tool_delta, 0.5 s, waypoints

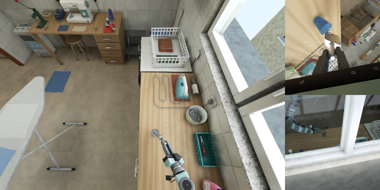R 149 804 53, -26 48 84, -87 -50 1, 21. Base. Camera 973, 0 89 46, 100 0 0

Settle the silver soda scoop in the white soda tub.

R500503499497500488479 B500500500
